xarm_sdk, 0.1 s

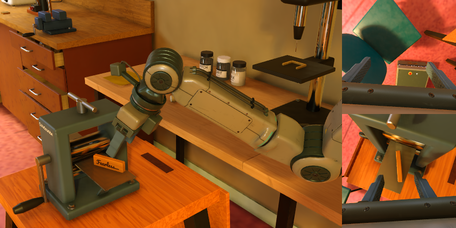R 607 -423 1032, 47 -15 -87, -30 -95 0, 59. L 725 239 1031, 0 0 -100, 0 -100 0, 110. Camera 389 322 1453, 13 -90 -41, -99 -15 0
right.set_servo_cartesian([607.0, -423.1, 1032.3, 180.0, -29.8, -17.4])
right.set_gripper_position(456)
left.set_servo_cartesian([724.6, 239.4, 1030.9, -179.9, 0.1, 0.0])
left.set_gripper_position(850)

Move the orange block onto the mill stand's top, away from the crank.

right.set_servo_cartesian([617.4, -425.7, 1013.6, 180.0, -29.8, -17.9])
left.set_servo_cartesian([724.5, 239.4, 1030.9, -179.9, 0.1, 0.0])
